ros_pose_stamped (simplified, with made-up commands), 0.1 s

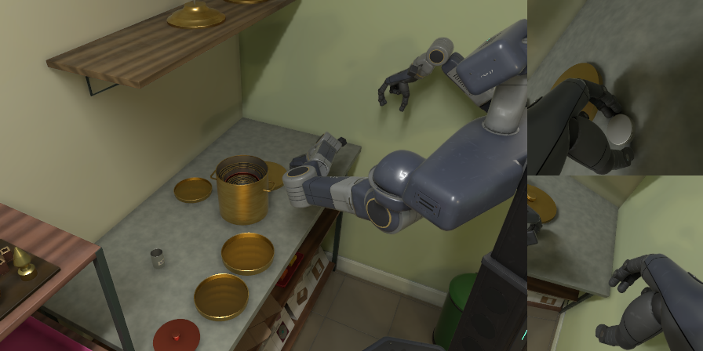R 544 -270 288, 0 1 -100, 97 25 0, 54, tips 15 12 125, 24 81 125, 6 81 125, -10 40 66, -21 39 59. L 654 7 15, 0 1 -100, -99 -12 0, 50, tips 15 -14 124, 23 -79 125, 6 -80 125, -10 -40 66, -22 -39 60. Base. Camera -377 813 970, 69 -42 -58, -53 -85 -1
right_pose: {position: {x: 0.5444, y: -0.2700, z: 0.2881}, orientation: {x: -0.613, y: -0.790, z: -0.002, w: 0.003}}
right_gripper: {position: 0.0537}
right_thumb: {thumb_x: 0.0150, thumb_y: 0.0125, thumb_z: 0.1246}
right_index: {index_x: 0.0243, index_y: 0.0811, index_z: 0.1253}
right_middle: {middle_x: 0.0063, middle_y: 0.0813, middle_z: 0.1252}
right_ring: {ring_x: -0.0099, ring_y: 0.0399, ring_z: 0.0657}
right_little: {little_x: -0.0210, little_y: 0.0393, little_z: 0.0593}
left_pose: {position: {x: 0.6544, y: 0.0067, z: 0.0146}, orientation: {x: -0.748, y: 0.664, z: 0.003, w: 0.002}}
left_gripper: {position: 0.0500}
left_thumb: {thumb_x: 0.0151, thumb_y: -0.0144, thumb_z: 0.1241}
left_index: {index_x: 0.0234, index_y: -0.0793, index_z: 0.1251}
left_middle: {middle_x: 0.0063, middle_y: -0.0795, middle_z: 0.1248}
left_ring: {ring_x: -0.0098, ring_y: -0.0401, ring_z: 0.0662}
left_little: {little_x: -0.0215, little_y: -0.0391, little_z: 0.0600}
base: {forward: 0.0000, left: 0.0000, turn_left: 0.000}

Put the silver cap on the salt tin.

right_pose: {position: {x: 0.5444, y: -0.2699, z: 0.2881}, orientation: {x: -0.613, y: -0.790, z: -0.001, w: 0.003}}
right_gripper: {position: 0.0539}
right_thumb: {thumb_x: 0.0149, thumb_y: 0.0126, thumb_z: 0.1246}
right_index: {index_x: 0.0242, index_y: 0.0811, index_z: 0.1253}
right_middle: {middle_x: 0.0063, middle_y: 0.0820, middle_z: 0.1252}
right_ring: {ring_x: -0.0099, ring_y: 0.0399, ring_z: 0.0658}
right_little: {little_x: -0.0209, little_y: 0.0396, little_z: 0.0589}
left_pose: {position: {x: 0.6543, y: 0.0067, z: 0.0143}, orientation: {x: -0.748, y: 0.664, z: 0.003, w: 0.002}}
left_gripper: {position: 0.0388}
left_thumb: {thumb_x: 0.0151, thumb_y: -0.0234, thumb_z: 0.1242}
left_index: {index_x: 0.0235, index_y: -0.0713, index_z: 0.1252}
left_middle: {middle_x: 0.0063, middle_y: -0.0715, middle_z: 0.1248}
left_ring: {ring_x: -0.0105, ring_y: -0.0401, ring_z: 0.0662}
left_little: {little_x: -0.0213, little_y: -0.0391, little_z: 0.0601}
base: {forward: 0.0000, left: 0.0003, turn_left: 0.000}
